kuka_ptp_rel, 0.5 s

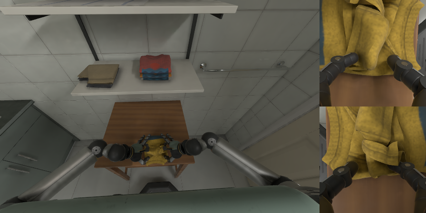R joints 7 41 -39 124 -58 -39 112, 359 -51 818, 21 52 -83, 97 2 26, 39, tips 0 -29 145, 23 100 131, 0 28 147, -23 101 130. L joints 5 43 -39 125 -55 -39 111, 356 60 818, 23 -52 -82, -96 -1 -27, 39, tips 0 29 145, 23 -102 130, 0 -28 146, -23 -102 130. Torso joints 782. Base. Head -3 49. Camera 131 -4 1507, 66 -3 -75, -5 -100 0

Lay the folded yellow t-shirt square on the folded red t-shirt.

R: PTP_REL {A1 1.55, A2 -0.12, A3 0.16, A4 0.49, A5 -2.67, A6 0.49, A7 3.06}
R: GRIP(36.2)
R: SET_thumb({thumb_x 0.0, thumb_y 0.1, thumb_z -0.2})
R: SET_middle({middle_x 0.0, middle_y -0.8, middle_z 0.3})
R: SET_ring({ring_x 0.0, ring_y 0.3, ring_z 0.2})
L: PTP_REL {A1 1.60, A2 -0.05, A3 0.14, A4 0.60, A5 -2.80, A6 0.36, A7 3.21}
L: GRIP(37.2)
L: SET_thumb({thumb_x 0.0, thumb_y -1.3, thumb_z 0.1})
L: SET_index({index_x 0.0, index_y -0.1, index_z -0.4})
L: SET_middle({middle_x 0.0, middle_y 0.7, middle_z 0.3})
L: SET_ring({ring_x 0.0, ring_y -0.1, ring_z -1.3})
